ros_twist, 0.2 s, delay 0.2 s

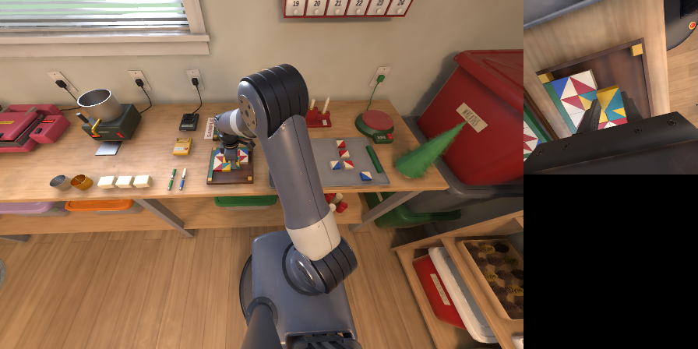R 485 251 57, 1 1 -100, -100 0 -1, 39. Base. Camera 11 151 687, 54 -3 -84, -5 -100 0

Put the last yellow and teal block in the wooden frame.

twist: {linear: {x: -0.003, y: 0.001, z: 0.000}, angular: {x: 0.00, y: 0.00, z: 0.00}}
gripper: {position: 0.036}
cmd_vel: {linear: {x: 0.000, y: 0.000}, angular: {z: 0.00}}
